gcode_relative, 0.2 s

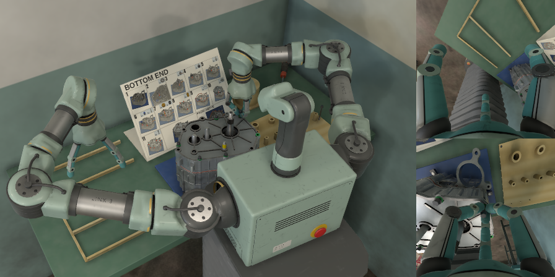R 519 -164 198, -1 -4 -100, -58 -82 4, 5, tips 0 -12 145, 7 5 145, -9 5 145. L 409 369 312, 0 0 -100, 98 -19 0, 142, tips 0 82 146, 71 -41 147, -71 -41 147. Base. Camera -555 472 1295, 64 -30 -70, -42 -91 0

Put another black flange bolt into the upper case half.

T1 G91 G1 X-0.9 Y1.4 Z7.0 A0.9 B0.0 C0.0 S19.1
T1 M100 (thumb) 0.0 -3.0 0.5
T1 M100 (index) 4.2 1.8 0.5
T1 M100 (middle) -2.9 1.9 0.5
